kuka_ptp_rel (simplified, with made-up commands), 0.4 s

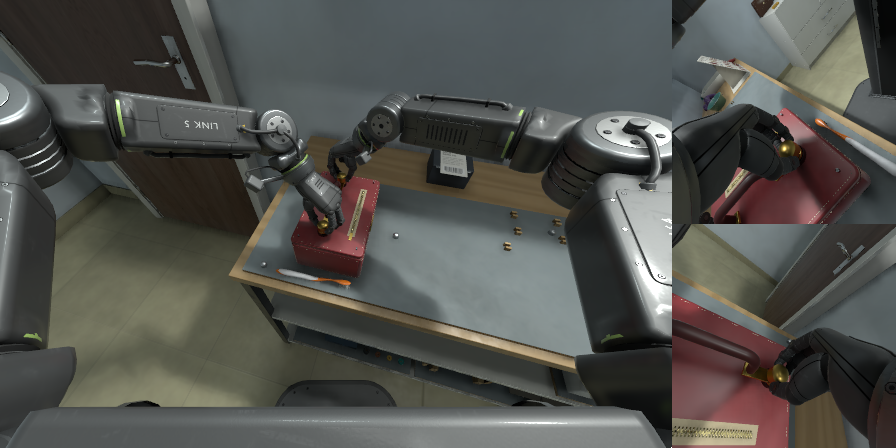R joints 95 26 -102 82 95 -45 1, 596 -16 900, 0 -2 -100, 58 81 -2, 15, tips 12 26 104, 20 54 105, 4 53 103, -8 34 53, -17 33 48. L joints 108 29 -118 98 -40 53 107, 442 28 900, 1 1 -100, 46 89 1, 16, tips 13 -26 104, 21 -55 105, 4 -54 104, -8 -34 53, -18 -33 48. Torso joints 641. Base. Head 0 52. Camera 129 0 1304, 61 0 -79, 0 -100 0

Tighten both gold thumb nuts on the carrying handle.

R: PTP_REL {A1 0.91, A2 -0.17, A3 -1.42, A4 1.10, A5 -3.13, A6 0.61, A7 6.68}
R: GRIP(0.5)
R: SET_thumb({thumb_x -1.3, thumb_y -8.4, thumb_z 6.9})
R: SET_index({index_x 0.9, index_y 4.7, index_z 3.1})
R: SET_middle({middle_x 0.9, middle_y 5.0, middle_z 2.8})
R: SET_ring({ring_x 0.1, ring_y -0.1, ring_z -2.4})
R: SET_little({little_x -0.5, little_y 0.0, little_z -1.6})
L: PTP_REL {A1 -0.46, A2 -0.99, A3 0.26, A4 -1.46, A5 0.31, A6 2.33, A7 -3.12}
L: GRIP(0.8)
L: SET_thumb({thumb_x -1.7, thumb_y 6.3, thumb_z 4.6})
L: SET_index({index_x 0.3, index_y -3.5, index_z 1.2})
L: SET_middle({middle_x 0.1, middle_y -3.0, middle_z 1.3})
L: SET_ring({ring_x 0.1, ring_y 0.1, ring_z -2.5})
L: SET_little({little_x 0.9, little_y -0.1, little_z -1.6})
SET_torso({t1 1.1})
